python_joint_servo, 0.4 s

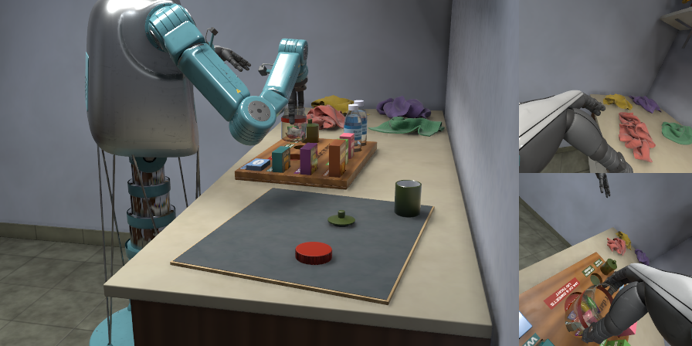R joints 36 34 -29 123 58 -87 -6, 421 -127 158, 0 1 -100, 52 85 0, 72, tips 15 0 125, 23 92 127, 6 80 126. L joints -25 46 38 138 33 -58 97, 429 430 247, 71 -41 -57, -50 -86 0, 96, tips 15 12 123, 21 -106 124, 4 -106 125. Torso joints 324. Base. Camera -186 -1720 484, 28 92 -28, 95 -30 -2
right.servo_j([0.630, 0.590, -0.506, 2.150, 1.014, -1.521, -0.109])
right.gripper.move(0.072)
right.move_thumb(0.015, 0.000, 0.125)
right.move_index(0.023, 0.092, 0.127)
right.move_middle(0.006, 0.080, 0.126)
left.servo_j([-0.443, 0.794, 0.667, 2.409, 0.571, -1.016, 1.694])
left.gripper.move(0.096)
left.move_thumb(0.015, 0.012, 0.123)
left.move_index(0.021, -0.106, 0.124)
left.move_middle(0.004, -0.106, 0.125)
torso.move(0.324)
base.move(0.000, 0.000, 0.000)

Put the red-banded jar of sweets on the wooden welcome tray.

right.servo_j([0.597, 0.497, -0.614, 2.024, 0.876, -1.403, -0.154])
right.gripper.move(0.057)
right.move_thumb(0.014, 0.011, 0.126)
right.move_index(0.024, 0.092, 0.127)
right.move_middle(0.006, 0.069, 0.123)
left.servo_j([-0.444, 0.794, 0.668, 2.408, 0.572, -1.014, 1.693])
